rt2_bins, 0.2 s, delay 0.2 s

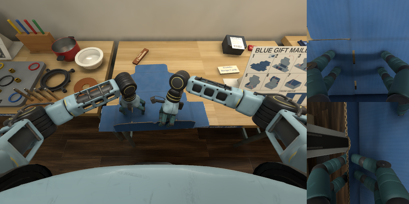R 335 -53 50, -43 24 -87, 90 3 -44, 0, tips 18 -17 128, 19 -5 124, -19 -2 126, -19 -14 129. L 418 100 17, -1 0 -100, 0 -100 0, 86, tips 18 51 131, 19 -51 132, -19 -43 131, -19 49 131. Base. Head 0 60. Camera 117 -3 631, 49 0 -87, -1 -100 0

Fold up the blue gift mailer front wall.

0 128 128 128 127 127 128 255 128 128 128 128 128 128 128 128 128 128 128 128 128 128 128 128 128 128 62 128 128 128 128 128 128 128 128 128 128 128 128 128 128 128 128 128
